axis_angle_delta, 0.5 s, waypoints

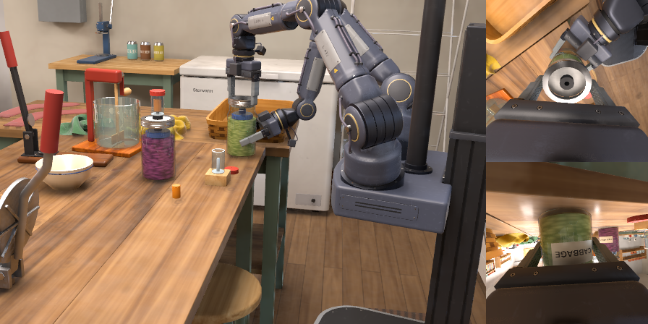R 523 -88 55, 76 50 -42, -55 84 0, 93. L 522 -88 182, -1 0 -100, -93 37 1, 89. Base. Camera -172 1571 530, 37 -88 -29, -92 -39 3

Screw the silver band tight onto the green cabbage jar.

right position: 0.0 0.0 0.0; rotation: -0.60 0.79 -0.14 0.3; gripper: 8.4
left position: 0.0 0.0 -1.5; gripper: 7.9
base: 0.0 0.0 0.0
